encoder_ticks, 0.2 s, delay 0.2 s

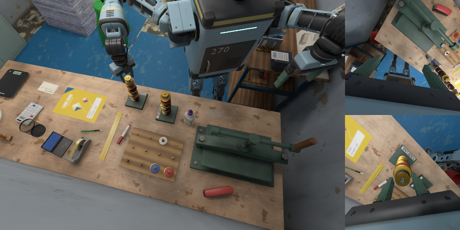R joints 72 140 -76 133 -78 75 145, 86 -548 246, 1 0 -100, -49 87 -1, 46. L joints 121 14 -74 75 -71 116 -112, 427 61 496, 0 0 -100, 0 -100 0, 110. Torso joints 520. Base. Camera 694 -418 985, -42 7 -91, 20 98 -1
2865,3641,1181,3567,1160,2898,3698,46,3422,2206,1201,2897,1239,3364,778,110,520,0,0,2048

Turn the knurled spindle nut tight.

2914,3629,1169,3566,1142,2942,3154,46,3420,2205,1200,2896,1239,3363,777,110,520,0,0,2048
